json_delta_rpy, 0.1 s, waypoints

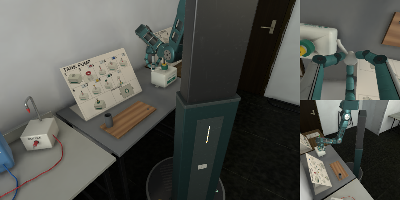R 426 111 184, -1 0 -100, -33 94 1, 28, tips 0 -21 152, 21 12 152, -20 11 152. Base. Camera -737 350 692, 83 -15 -54, -20 -98 -3

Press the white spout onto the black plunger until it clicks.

{"arm": {"position": {"x": 52.6, "y": -50.1, "z": 22.1}, "rotation": {"roll": -0.3, "pitch": -0.3, "yaw": -8.3}, "grip": 0.09, "thumb": {"thumb_x": 0.0, "thumb_y": 28.5, "thumb_z": -16.7}, "index": {"index_x": -37.0, "index_y": -21.0, "index_z": -28.0}, "middle": {"middle_x": 35.8, "middle_y": -20.4, "middle_z": -26.9}}, "base": {"forward": -0.6, "left": 0.0, "turn_left": 0.0}}
